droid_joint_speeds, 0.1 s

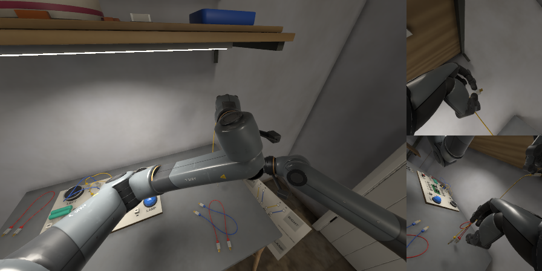R joints 8 68 -17 133 93 -33 -31, 493 -113 1034, 28 44 -85, 33 79 51, 29, tips 17 24 123, 26 70 125, 6 70 124, -13 40 66. L joints 61 14 -53 114 -14 -103 64, 548 -80 1253, 67 0 -74, -74 0 -67, 1, tips 17 -32 108, 25 -54 109, 6 -45 65, -13 -42 58. Torso joints 702. Base. Head 0 36. Camera 138 0 1473, 81 0 -59, 0 -100 0

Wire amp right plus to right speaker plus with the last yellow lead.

[0.25, -0.03, -0.21, 0.06, -0.17, -0.19, -0.57, 0.69, 0.000, 0.000, 0.000, 0.000, 0.000, 0.000, 0.000, 0.000, 0.000, 0.000, 0.000, 0.000, 0.00, 0.00, 0.00, -0.01, 0.00, 0.01, 0.00, 1.00, 0.000, 0.000, 0.000, 0.000, 0.000, 0.000, 0.000, 0.000, 0.000, 0.000, 0.000, 0.000, 0.000, 0.000, 0.000, 0.00, 0.00, 0.00]
